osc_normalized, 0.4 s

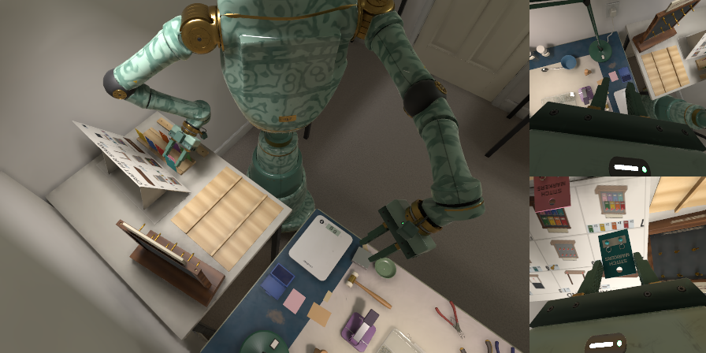R 125 -434 166, 55 -63 -55, 71 70 -9, 55. L 643 98 483, 14 -57 -81, -97 -23 0, 30. Base. Camera 817 -158 1156, -50 6 -87, 12 99 0

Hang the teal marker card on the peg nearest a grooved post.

[0.516, 0.218, -0.081, 0.039, -0.006, 0.054, 0.04, 0.000, 0.000, 0.000, 0.000, 0.000, 0.000, 0.46, 0.000, 0.000, 0.000]
